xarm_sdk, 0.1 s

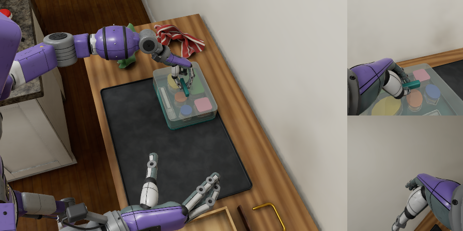R 461 -208 1378, 65 75 -13, 76 -64 7, 96, tips 15 -12 123, 21 106 124, 4 106 125, -13 107 122. L 661 265 960, 3 -47 -88, -100 -2 -2, 9, tips 15 -34 124, 24 -58 125, 7 -58 125, -10 -43 55. Base. Camera 361 -394 1897, 20 49 -85, 95 -32 4
right.set_servo_cartesian([460.9, -207.8, 1378.1, 151.6, -81.3, 78.0])
right.set_gripper_position(850)
right.move_thumb(15.0, -12.0, 123.1)
right.move_index(21.1, 105.7, 124.2)
right.move_middle(4.0, 106.3, 125.3)
right.move_ring(-12.5, 106.7, 121.6)
left.set_servo_cartesian([660.6, 265.2, 959.6, -178.5, -28.1, -89.8])
left.set_gripper_position(79)
left.move_thumb(15.0, -34.3, 123.9)
left.move_index(24.3, -58.2, 125.2)
left.move_middle(6.8, -58.4, 125.3)
left.move_ring(-9.9, -43.4, 55.3)
base.move(0.0, 0.0, 0.0)

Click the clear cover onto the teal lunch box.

right.set_servo_cartesian([460.8, -207.8, 1377.9, 151.7, -81.3, 78.0])
left.set_servo_cartesian([659.6, 265.1, 953.5, -178.5, -28.1, -89.7])
left.set_gripper_position(0)
left.move_thumb(17.8, -50.4, 118.8)
left.move_index(23.0, -51.4, 122.9)
left.move_middle(6.0, -49.4, 120.9)
left.move_ring(-9.9, -43.0, 55.7)
